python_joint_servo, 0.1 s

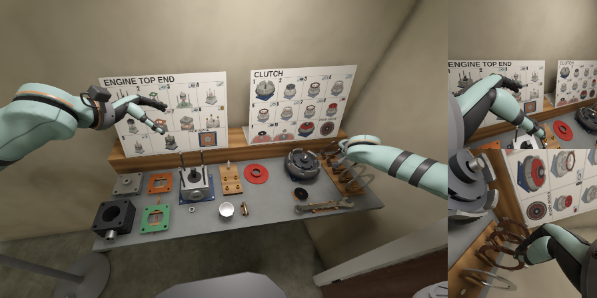R joints 25 79 -38 94 44 -65 61, 488 -564 944, 0 -51 -86, 98 -17 10, 0, tips 13 35 104, 14 45 105, 5 37 60. L joints 58 65 -36 123 80 -61 108, 479 87 1195, 6 -78 -62, -100 -4 -4, 81, tips 13 10 103, 18 -89 104, 3 -89 105. Torso joints 315. Base. Camera 105 -13 1447, 69 -11 -71, -14 -99 1
right.servo_j([0.439, 1.383, -0.665, 1.637, 0.762, -1.135, 1.065])
right.gripper.move(0.000)
right.move_thumb(0.013, 0.035, 0.104)
right.move_index(0.014, 0.045, 0.105)
right.move_middle(0.005, 0.037, 0.060)
left.servo_j([1.005, 1.130, -0.621, 2.155, 1.399, -1.064, 1.886])
left.gripper.move(0.081)
left.move_thumb(0.013, 0.010, 0.103)
left.move_index(0.018, -0.089, 0.104)
left.move_middle(0.003, -0.089, 0.105)
torso.move(0.315)
base.move(0.000, 0.000, 0.000)

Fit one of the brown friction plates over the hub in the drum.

right.servo_j([0.443, 1.390, -0.662, 1.647, 0.774, -1.147, 1.065])
right.move_thumb(0.014, 0.046, 0.100)
right.move_index(0.016, 0.035, 0.101)
right.move_middle(0.005, 0.037, 0.057)
